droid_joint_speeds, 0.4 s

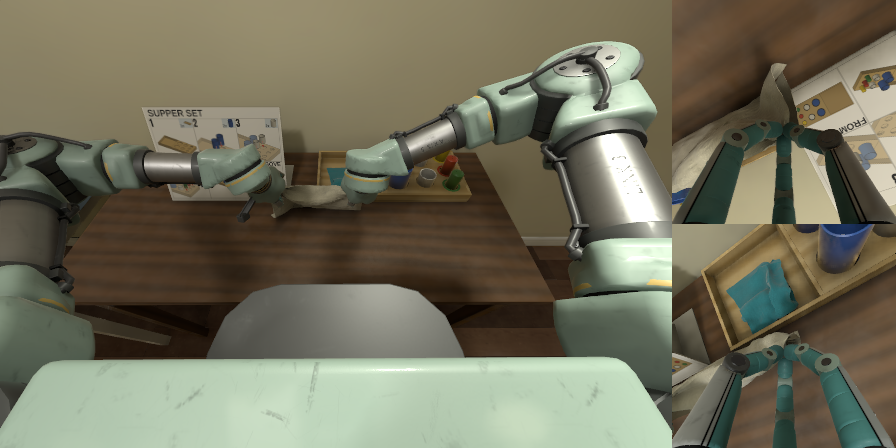R joints 101 18 -119 117 -151 86 55, 530 -64 123, 54 -3 -84, -73 -50 -46, 2, tips 0 -9 147, 8 4 147, -7 6 147. L joints 86 40 -99 123 -163 97 149, 531 169 123, 54 3 -84, -1 100 2, 2, tips 0 7 146, 8 -6 146, -9 -5 145. Torso joints 372. Base. Head 0 55. Camera 99 1 595, 56 0 -83, -1 -100 0

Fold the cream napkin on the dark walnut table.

[-0.10, -0.06, -0.04, 0.38, -0.11, 0.23, 0.27, 0.94, 0.000, 0.000, 0.000, 0.000, 0.000, 0.000, 0.000, 0.000, 0.000, 0.05, 0.01, -0.31, 0.41, -0.07, 0.10, 0.38, 1.00, 0.000, 0.000, 0.000, 0.000, 0.000, 0.000, 0.000, 0.000, 0.000, 0.000, 0.000, 0.000, 0.000, 0.00, 0.00]
